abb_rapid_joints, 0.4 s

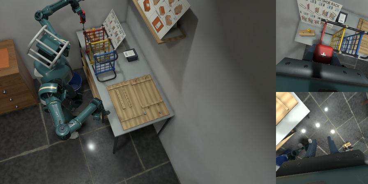R joints 116 70 -117 125 -95 94 -118, 367 -345 310, 3 -26 -96, -16 -95 26, 36. L joints 75 128 -42 110 106 -97 13, 209 573 526, 37 18 -91, 40 -92 -2, 42. Torso joints 444. Base. Camera 425 -958 1854, 15 49 -86, 99 -6 14
T_ROB_R: MoveAbsJ [116.2,69.9,-117.2,124.9,-94.8,94.3,-118.5], vmax, fine, tool0;
T_ROB_R: g_MoveTo 36.3;
T_ROB_L: MoveAbsJ [75.4,127.6,-41.9,109.6,105.9,-96.6,12.9], vmax, fine, tool0;
T_ROB_L: g_MoveTo 41.9;
Set_torso [443.6];
Set_base [0.0,0.0,0.0];

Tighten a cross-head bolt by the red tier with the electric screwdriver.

T_ROB_R: MoveAbsJ [116.2,69.6,-117.2,124.8,-94.7,94.4,-118.4], vmax, fine, tool0;
T_ROB_L: MoveAbsJ [76.4,127.6,-43.7,109.7,106.1,-95.7,12.0], vmax, fine, tool0;
T_ROB_L: g_MoveTo 32.0;
